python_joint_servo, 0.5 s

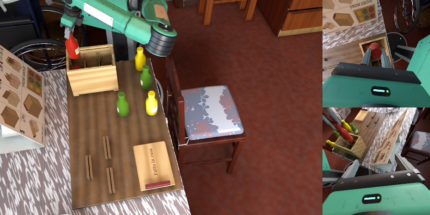R joints 26 64 19 125 -66 94 -13, 427 -343 377, 35 68 -64, 88 -48 -2, 110. L joints 106 27 -76 125 -71 81 17, 372 -11 336, 2 -31 -95, -100 -9 1, 30. Torso joints 566. Base. Camera 1305 710 1281, -58 -19 -79, -33 94 2
right.servo_j([0.451, 1.120, 0.340, 2.181, -1.159, 1.635, -0.225])
right.gripper.move(0.110)
left.servo_j([1.853, 0.476, -1.325, 2.184, -1.231, 1.416, 0.294])
left.gripper.move(0.030)
torso.move(0.566)
base.move(0.000, 0.000, 0.000)

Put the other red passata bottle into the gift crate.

right.servo_j([0.445, 1.117, 0.344, 2.184, -1.162, 1.635, -0.226])
left.servo_j([1.849, 0.438, -1.326, 2.227, -1.236, 1.375, 0.289])
left.gripper.move(0.000)
torso.move(0.567)
